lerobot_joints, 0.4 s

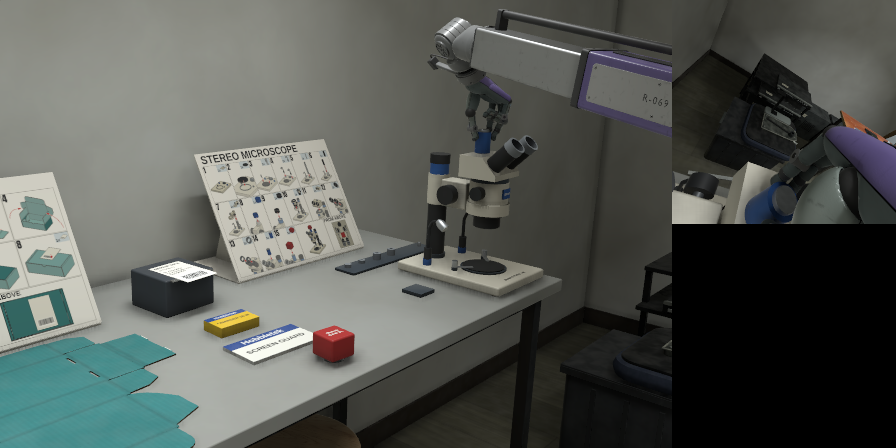R joints 28 99 256 -37 -97 86, 656 -446 327, 1 0 -100, -48 -88 -1, 28, tips 15 24 122, 24 68 123, 6 68 123, -8 29 71, -17 30 62. Torso joints 700. Base. Camera 62 1126 530, 51 -83 -24, -85 -53 3
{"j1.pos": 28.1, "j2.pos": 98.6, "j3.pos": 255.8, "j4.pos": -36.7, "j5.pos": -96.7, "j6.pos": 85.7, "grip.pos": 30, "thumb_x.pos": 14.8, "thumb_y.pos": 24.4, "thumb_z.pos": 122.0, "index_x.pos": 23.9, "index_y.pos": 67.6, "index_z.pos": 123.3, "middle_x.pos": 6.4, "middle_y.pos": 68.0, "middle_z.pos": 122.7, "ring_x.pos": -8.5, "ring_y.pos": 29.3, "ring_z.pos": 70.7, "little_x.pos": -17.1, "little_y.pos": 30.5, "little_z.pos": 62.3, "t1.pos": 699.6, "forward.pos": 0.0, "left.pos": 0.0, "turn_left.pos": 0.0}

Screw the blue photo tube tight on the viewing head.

{"j1.pos": 28.2, "j2.pos": 98.0, "j3.pos": 308.1, "j4.pos": -35.7, "j5.pos": -111.9, "j6.pos": 106.7, "grip.pos": 33, "thumb_x.pos": 15.1, "thumb_y.pos": 23.8, "thumb_z.pos": 122.0, "index_x.pos": 23.9, "index_y.pos": 68.8, "index_z.pos": 123.3, "middle_x.pos": 6.4, "middle_y.pos": 69.0, "middle_z.pos": 122.7, "ring_x.pos": -8.4, "ring_y.pos": 29.3, "ring_z.pos": 71.6, "little_x.pos": -16.3, "little_y.pos": 30.7, "little_z.pos": 62.7, "t1.pos": 699.6, "forward.pos": 0.0, "left.pos": 0.0, "turn_left.pos": 0.0}
